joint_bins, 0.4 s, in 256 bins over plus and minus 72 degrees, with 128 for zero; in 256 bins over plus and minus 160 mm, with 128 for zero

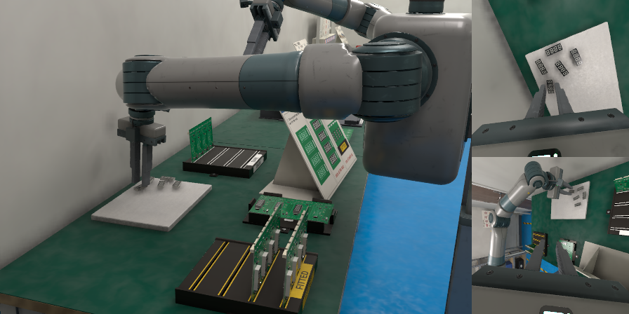R joints 105 64 -84 112 -47 70 48, 510 -200 367, -2 71 -71, 1 -71 -71, 30. L joints 86 6 -100 61 -92 76 143, 742 2 45, 8 0 -100, -100 4 -8, 24. Torso joints 665. Base. Camera -68 1005 516, 44 -85 -30, -89 -46 1

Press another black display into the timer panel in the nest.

128 128 128 128 128 128 128 59 127 128 128 127 128 127 128 48 128 128 128 128
